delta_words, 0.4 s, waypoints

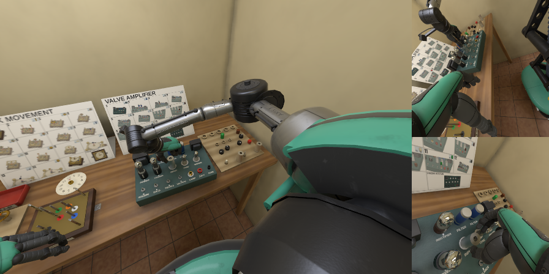R -145 460 373, 0 100 1, 55 -1 83, 38, tips 15 20 124, 24 73 125, 6 73 125, -10 40 65, -21 38 57. L -379 426 17, 0 100 0, -62 0 -79, 96, tips 15 12 123, 21 -106 124, 4 -106 125, -13 -107 122, -28 -104 102. Base. Head -37 42. Camera 589, 1 68 73, 100 -1 0

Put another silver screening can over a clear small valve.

R right 79 up 30 away 18 tipaway 0 open 1t500500500i500499500m500500500r500500500l500500501 L right 0 B500500500
